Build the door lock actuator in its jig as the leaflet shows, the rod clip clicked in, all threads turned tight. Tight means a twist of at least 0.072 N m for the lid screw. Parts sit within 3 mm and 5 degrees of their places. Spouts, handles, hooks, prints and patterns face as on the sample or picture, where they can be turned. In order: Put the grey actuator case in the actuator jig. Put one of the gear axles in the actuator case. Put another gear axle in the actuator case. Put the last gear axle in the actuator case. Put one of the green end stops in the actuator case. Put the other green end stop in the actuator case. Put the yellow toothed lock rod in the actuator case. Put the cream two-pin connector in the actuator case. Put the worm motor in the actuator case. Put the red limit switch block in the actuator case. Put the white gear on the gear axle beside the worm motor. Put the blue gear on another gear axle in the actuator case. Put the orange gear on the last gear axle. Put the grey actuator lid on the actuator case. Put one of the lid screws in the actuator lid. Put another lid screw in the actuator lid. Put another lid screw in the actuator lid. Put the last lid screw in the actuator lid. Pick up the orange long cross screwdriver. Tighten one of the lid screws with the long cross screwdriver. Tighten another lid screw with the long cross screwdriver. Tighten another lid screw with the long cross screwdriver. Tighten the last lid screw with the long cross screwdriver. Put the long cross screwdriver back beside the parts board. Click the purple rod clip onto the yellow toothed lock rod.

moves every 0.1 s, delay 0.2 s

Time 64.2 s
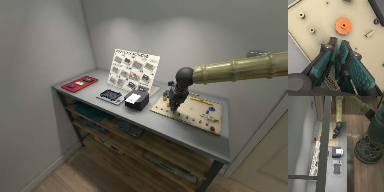C534 R543610388495595530598500517008e644518311

R474456509e477475505
R457467517e459471520
R444483523e448473531
R438494525e443479535
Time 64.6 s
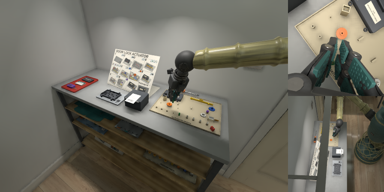C534 R540594390494595531598500517008e640511310

R438500525e442485535
R438501526e443490533
R438500526e442494531
R437500525e442498529
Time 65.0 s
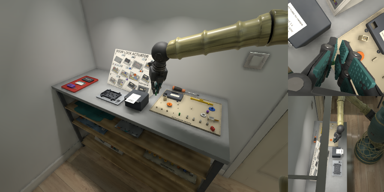C534 R513588401495595530598499517008e615501324

R438501525e442501527
R438500525e442503525
R438500526e442507523
R439500526e442510520
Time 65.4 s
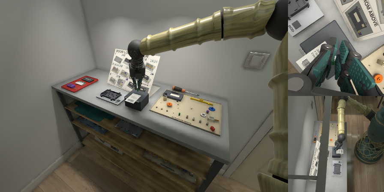C534 R486588411495595529598500517008e590500337

R439501525e442513518
R439502525e441515516
R440507525501500501500e441520515
R445516523e446524514
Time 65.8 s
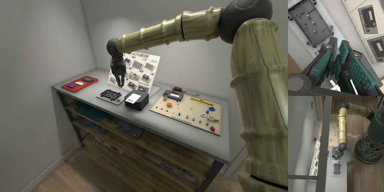C534 R459588422495596529598500517008e564504346

R462530517e461524512
R481539510e479521510
R494535504e493516508
R500525501
